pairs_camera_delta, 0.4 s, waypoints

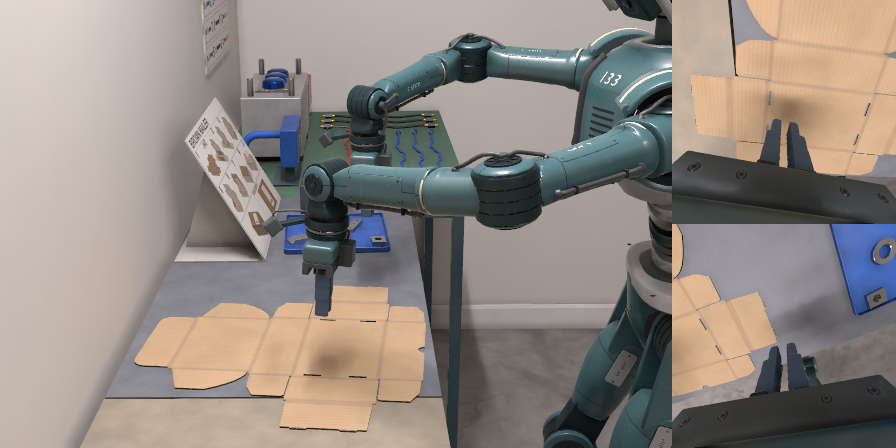R 61 -29 1784, 1 94 34, 20 -33 92, 10. L -20 130 1467, -4 94 34, 22 -32 92, 10. Base. Camera 727, -2 -94 -34

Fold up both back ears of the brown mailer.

R: position x=-21 y=+31 z=+38 rotation rx=-0.2 ry=+1.1 rz=+0.4 grip=-10 | L: position x=-30 y=-1 z=+5 rotation rx=-0.5 ry=+1.1 rz=-3.2 grip=-10
